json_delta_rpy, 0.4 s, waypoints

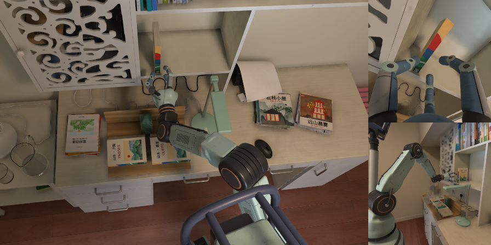R 690 112 416, 97 -23 -1, -23 -97 5, 46, tips 0 -31 147, 26 16 147, -27 15 147. Base. Camera 33 375 1457, 38 -23 -90, -37 -92 8

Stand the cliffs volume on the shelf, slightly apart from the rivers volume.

{"arm": {"position": {"x": -136.8, "y": 23.1, "z": -90.2}, "rotation": {"roll": -17.7, "pitch": 3.9, "yaw": -0.7}, "thumb": {"thumb_x": 0.0, "thumb_y": 0.1, "thumb_z": 0.0}, "index": {"index_x": -0.3, "index_y": -0.1, "index_z": -0.4}, "middle": {"middle_x": -0.4, "middle_y": 0.0, "middle_z": 0.0}}, "base": {"forward": 0.0, "left": 0.2, "turn_left": 0.0}}
